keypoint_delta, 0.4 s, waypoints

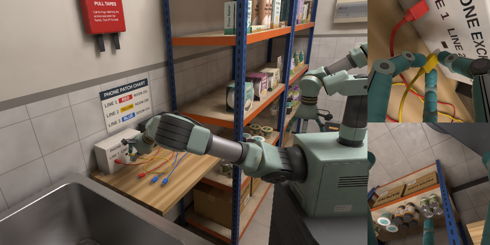R 497 485 933, 0 100 0, -100 0 1, 142, tips 0 -82 147, 71 41 147, -71 41 147. L -256 533 927, -57 72 40, -59 -70 41, 17, tips 0 22 147, 13 -5 144, -13 -3 143. Base. Camera 600, -2 39 92, 100 6 0

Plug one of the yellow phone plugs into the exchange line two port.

R501500500499500500499500500 L497505502509510493490488506t500501501i488502495m512501495 B500500500
